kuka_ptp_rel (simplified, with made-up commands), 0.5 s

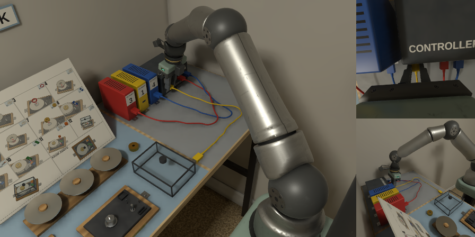R joints 25 48 -4 73 11 50 -35, 646 -296 52, 20 0 -98, 1 -100 0, 20. Torso joints 437. Base. Camera -43 452 725, 51 -58 -64, -78 -63 -5

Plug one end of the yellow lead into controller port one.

PTP_REL {A1 0.39, A2 -1.74, A3 0.15, A4 3.14, A5 0.14, A6 -1.44, A7 -0.59}
GRIP(29.7)
